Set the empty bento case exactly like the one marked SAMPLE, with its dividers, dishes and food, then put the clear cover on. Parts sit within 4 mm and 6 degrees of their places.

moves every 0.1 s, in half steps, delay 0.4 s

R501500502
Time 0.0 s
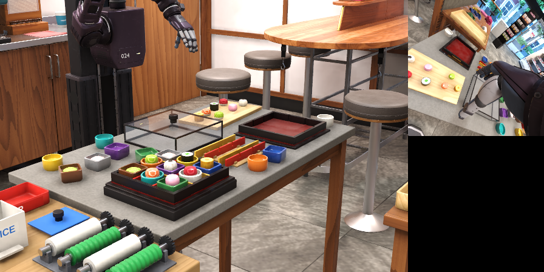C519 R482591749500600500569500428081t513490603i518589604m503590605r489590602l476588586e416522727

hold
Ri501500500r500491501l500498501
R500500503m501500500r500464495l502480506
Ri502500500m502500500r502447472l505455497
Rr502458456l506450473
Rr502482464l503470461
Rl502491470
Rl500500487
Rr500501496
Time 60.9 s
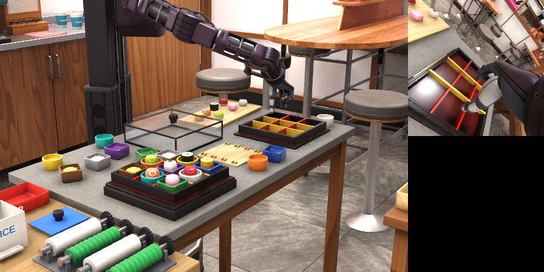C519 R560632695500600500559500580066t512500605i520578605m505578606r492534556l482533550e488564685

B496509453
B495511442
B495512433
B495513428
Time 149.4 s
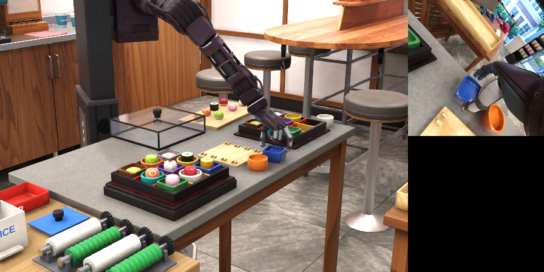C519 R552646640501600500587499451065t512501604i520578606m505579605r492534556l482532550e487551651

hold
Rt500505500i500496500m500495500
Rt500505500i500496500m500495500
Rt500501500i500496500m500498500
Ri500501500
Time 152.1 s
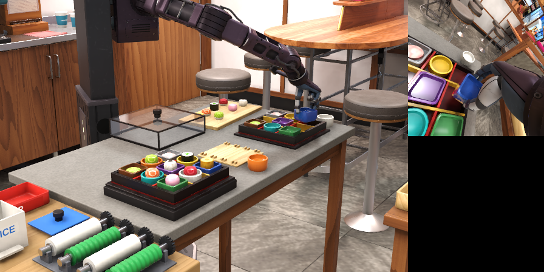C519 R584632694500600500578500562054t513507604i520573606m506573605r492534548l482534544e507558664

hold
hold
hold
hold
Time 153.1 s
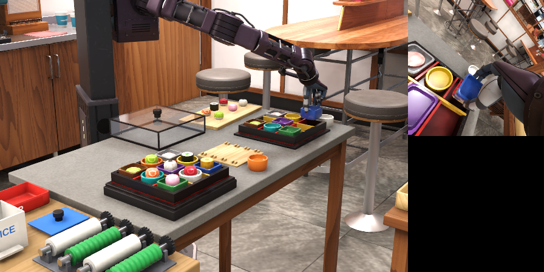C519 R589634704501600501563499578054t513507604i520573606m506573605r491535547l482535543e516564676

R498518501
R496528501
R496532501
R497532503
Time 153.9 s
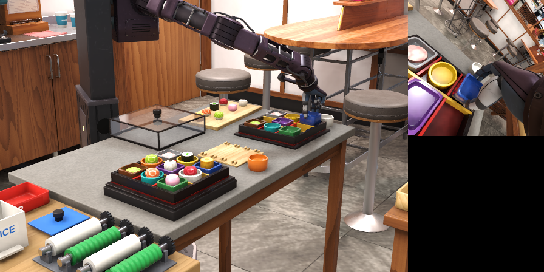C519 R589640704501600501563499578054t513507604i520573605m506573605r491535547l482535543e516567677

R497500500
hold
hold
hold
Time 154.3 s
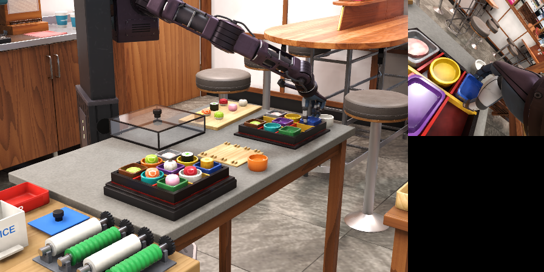C519 R589644704501600501563499578054t513507604i520573606m506573605r491535547l482535543e517570680

R497498503t500506500i500497500m500497500
Rt501500500i500499500m500499500
Rt500498500i500502500m500502500
Rt500496500i500504500m500504500
Rt500495500i500506500m500506500r500500501l500500501
Ri500503500m500503500r500499505l501498502
Rt500498500r500499504l500499504
hold
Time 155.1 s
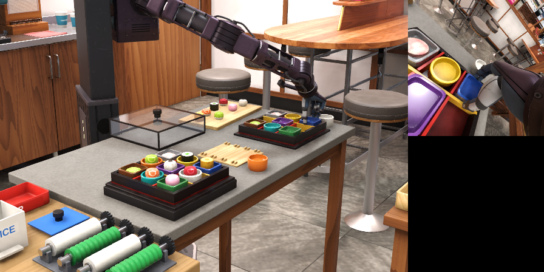C519 R589644704501600501563499578056t513505604i520574605m506574605r491535547l482535543e517571680

R500490503500502500500r500500502l500500502
R502474506500506500500
R512466516498522501500r500500502l501500501
R526470533498546501500l501500501
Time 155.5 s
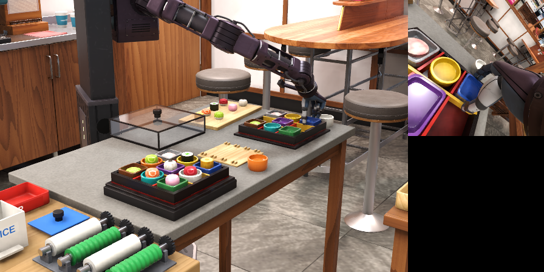C519 R589644704501600501563499578065t513500604i520578606m506578605r491534551l482533545e517571680

R538478547498562501500r500500502l500500501e530454522
R540486550500564500500l500500501
R537492545502560499500r500500502l500500501
R531498542503556500500e536476554
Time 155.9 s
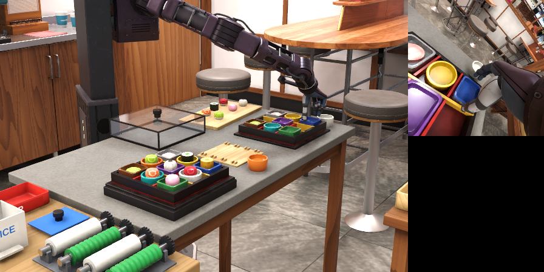C519 R590641705500600500567500574065t513500604i520578606m506578605r491534553l482533547e517568678

R534500542500560500500l501500501e530496559
R537506542500564500500e524516564
R530512535499552498500e523524563
R517518522499534498500
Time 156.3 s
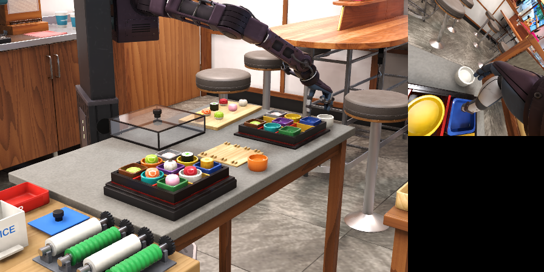C519 R598638714500600500591500542065t513500604i520578606m506578605r491534555l482533549e523559685

R506514510500516500500
hold
hold
hold
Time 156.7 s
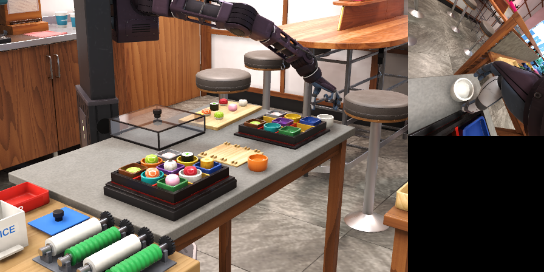C519 R605639722500600500600500505065t513500604i520578606m506578605r491534556l482533550e529560697

R496510501
R497524500499500498500
R497530500
R497526500
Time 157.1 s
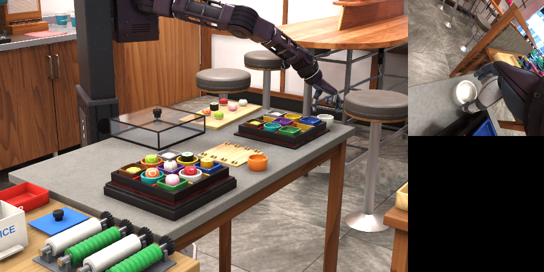C519 R606641723500600500600500497065t513500604i520578606m506578605r491534556l482533550e529562700

R496514501
hold
hold
hold
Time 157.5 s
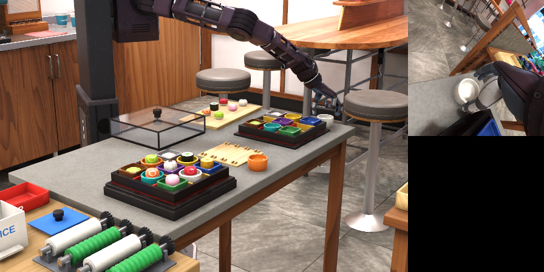C519 R606645723500600500600500498065t513500604i520578606m506578605r491534556l482533550e529565702

R498498501t500506500i500496500m500495500
hold
Rt500506500i500496500m500495500
Rt500505500i500496500m500495500
Rt500505500i500496500m500495500
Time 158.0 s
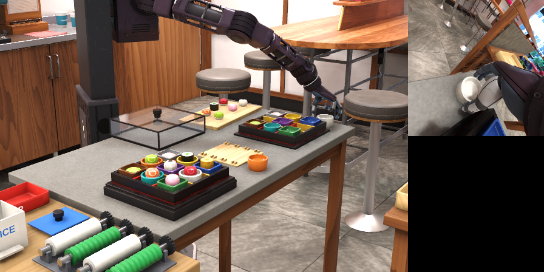C519 R606647723500600500600500498065t513500604i520578606m506578605r491534556l482533550e529567703

Rt500499500i500496500m500500499
Rt500502500i499500500m500499500
Rt500508500i499498500m500497500r500500499
Rt501513500i499496500m500494500r500500497l500500498
Rt501514499i500495500m500493499
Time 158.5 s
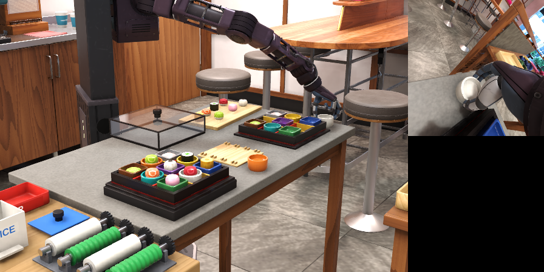C519 R606647723500600500600500498054t513505604i520571606m506572605r491534556l482533550e529567703

R497496500i500494500
R497482500r500500498l501500498
R496462501t500512499r500500498
R490430495r500500498l500500498
R479412481500498500500
R451424447500496500500r500500498l500500498e470436404
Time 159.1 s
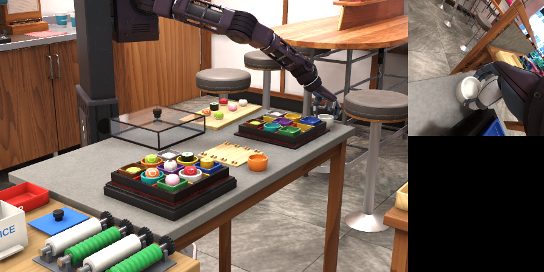C519 R606647723500600500600500498051t513508604i520572606m506572606r491534553l482533548e529567703

R424454415500492500500e446450383
R407482396500490500500e429470379
R404496395501490502500r500501498l500501499
R413504409501492502500
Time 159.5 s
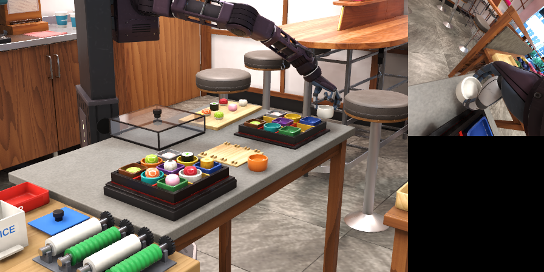C519 R604636721500600499600500498051t513508604i520572606m506572606r492534551l482533546e528558695

R429508427500492500500
R452514451498494501500
R472518471
R489514491
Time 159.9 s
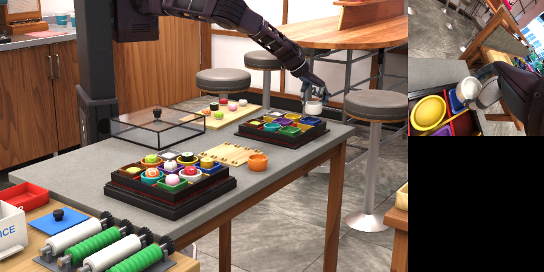C519 R589630703501600500600499504051t513508604i520572606m506572606r492534549l482534544e516551672

hold
R498500501
hold
hold
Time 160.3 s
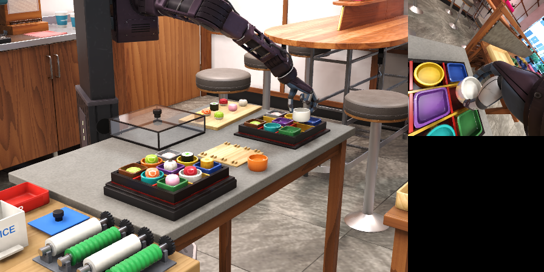C519 R578633692500600499600500508051t513508604i520572606m506572606r492535548l482534543e506552663

R498508501
R498518501
R498530501
R498534501
R498532501
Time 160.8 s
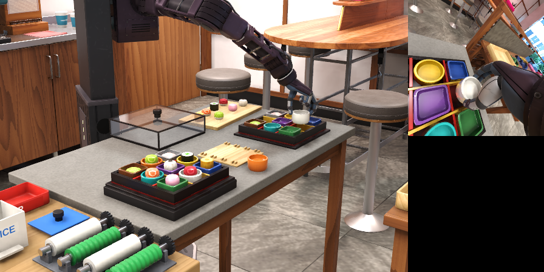C519 R578634691500600499600500507051t513508604i520572606m506572606r492535548l482534543e506552663

R498528501
R497520503
R497512503
R498504501
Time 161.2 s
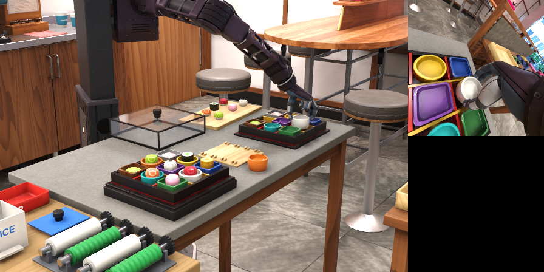C519 R578639691500600499600500507051t513508604i520572606m506572606r492535548l482534543e508554665

hold
hold
hold
Rt500506500i500497500m500496500
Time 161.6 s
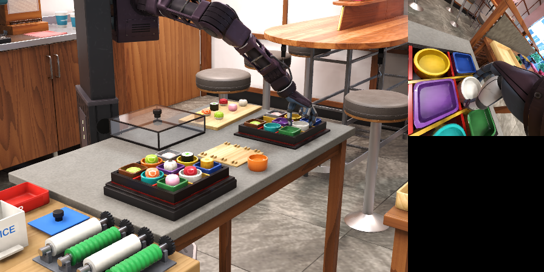C519 R578644691500600499600500507051t513508604i520572606m506572606r492535548l482534543e509556666

Rt500501500i500500501m500499500
Rt500498500i500502500m500502500
Rt500496500i500504500m500504500
Rt500497500
Ri500501500r500500501l500500501
R497494503l501498502
R497488503r500499505l500499504
R498476501
R498464501l500500503
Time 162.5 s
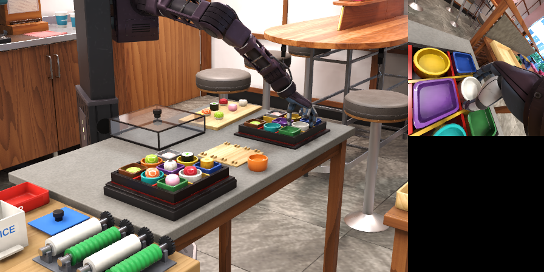C519 R578644691500600499600500507059t513504605i520575606m506575606r492535548l482534543e509556666

R498460501i500501500r500500502
R498470501r500500502
R498482501l500500501
R498492501r500500502l500500501
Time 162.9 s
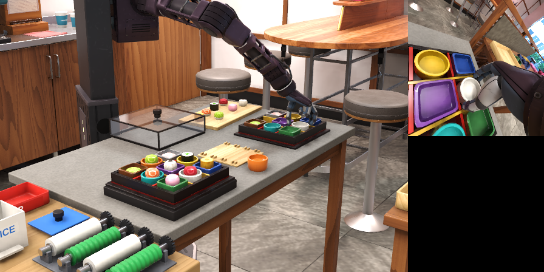C519 R578642691500600499600500507060t512503604i520575606m506576606r492534552l482533547e509555665

Rr500500501
Rl501500501
hold
hold
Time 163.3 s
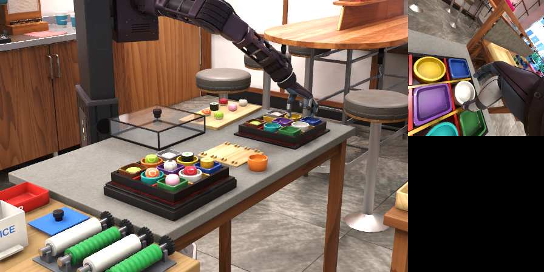C519 R578636691500600499600500507060t512503604i520576606m506576606r492534554l482533549e507553663

hold
hold
R500500503
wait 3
R498496501
R498488501e500488500
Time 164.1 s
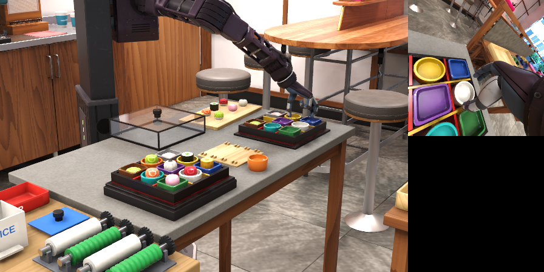C519 R578636691500600499600500507060t512503604i520576606m506576606r492534555l482533550e507553663

R498474501e501474502
R498458501e501456502
R497446503e500446500
R497438503e497444497
R498440501e497450497
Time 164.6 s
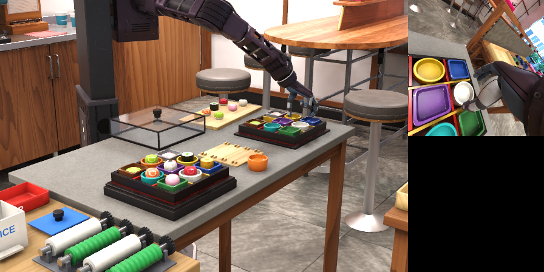C519 R579635691500600499600500507060t512503604i520576606m506576606r492534555l482533550e507552663

R498448501e499454498
R500456503e500456500
R497468503e503462503
R497484503e504474505
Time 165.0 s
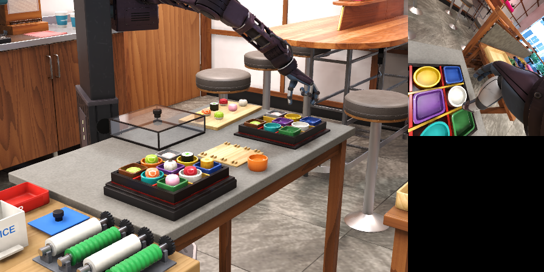C519 R578624691500600499600500507060t512503604i520576606m506576606r492534555l482533550e507543663

R498494501
hold
hold
hold
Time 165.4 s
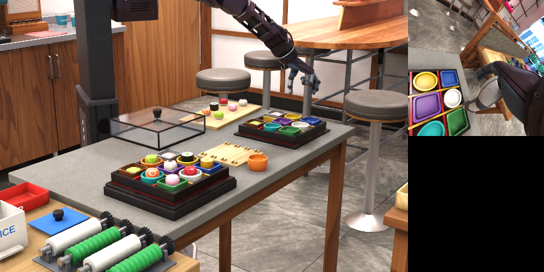C519 R578616691500600499600500507060t512503604i520576606m506576606r492534555l482533550e507534663

hold
R497498503
Re489514494
Re488524492
Re484526490
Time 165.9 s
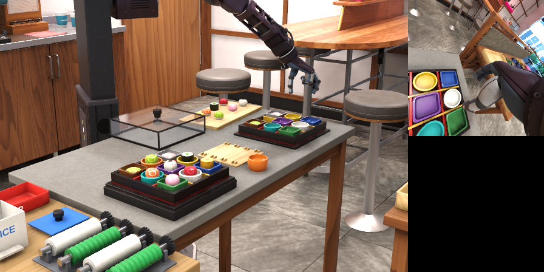C519 R579616691500600499600500507060t512503604i520576606m506576606r492534555l482533550e507533664

R498498501502500499500e485520492
Re486520493
Re488522495
Re489522496
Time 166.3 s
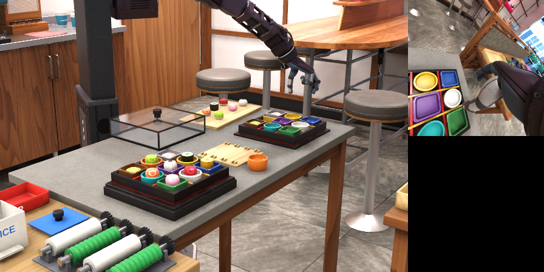C519 R578616691500600499600500507060t512503604i520576606m506576606r492534555l482533550e506535663

Re489522496
Re490522498
Re490522498
Re489528499
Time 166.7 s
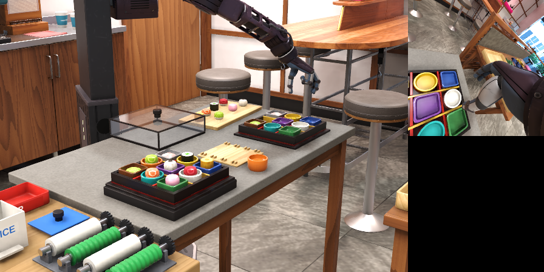C519 R578616691500600500600500507060t512503604i520576606m506576606r492534555l482533550e503539661

Re486528499
Re487530501
Re486532502
Re484538503
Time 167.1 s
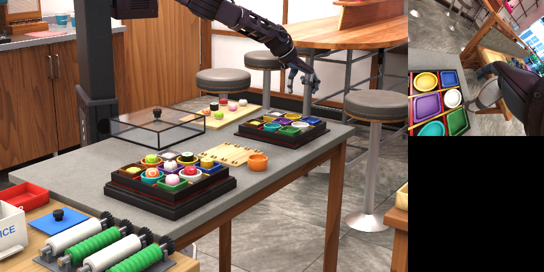C519 R578616691500600500600500507060t512503604i520576606m506576606r492534555l482533550e501543661

Re484542506
Re482548510
Re481554514
Re480558520
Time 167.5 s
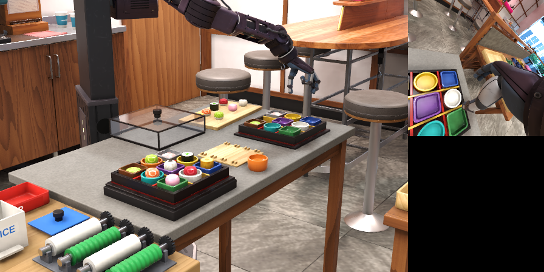C519 R578616691500600500600500507060t512503604i520576606m506576606r492534555l482533550e498549661

Re483562526
R496500495t500497500i499502499m500502499e483552523
R490502485500502500500e481526506
R477506464500506500500t500498500i500502500m500502500
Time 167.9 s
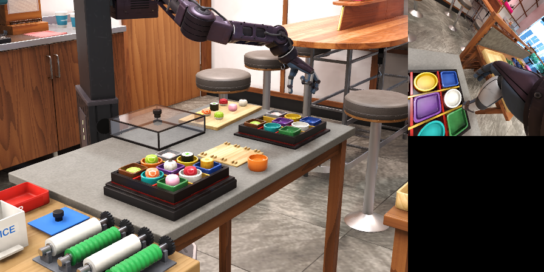C519 R578616691500600500600500507060t512503604i520576606m506576606r492534555l482533550e495558662

R462510441499510498500
R448516418499512498500
R437520403500514500500
R434520393500516500500
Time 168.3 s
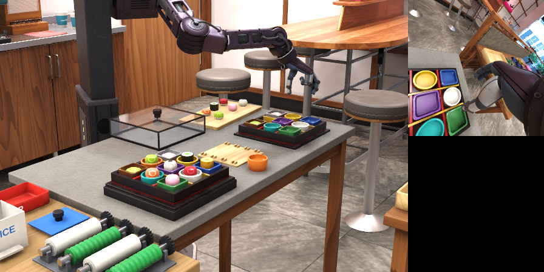C519 R577616689500600500600500507064t512501605i520577605m506578605r492534555l482533550e491568666

R431522390500518500500
R431522390498518501500
R431524390498518501500
R431524387498518501500
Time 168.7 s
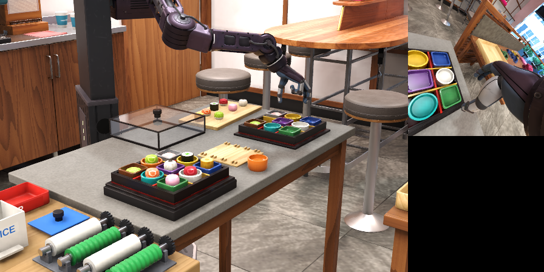C519 R567620672501600501600499498065t512501605i520578606m506579605r492534555l482533550e481563658

R430524389500518500500
R432526392500516500500
R436532396498516501500
R445542410498514501500
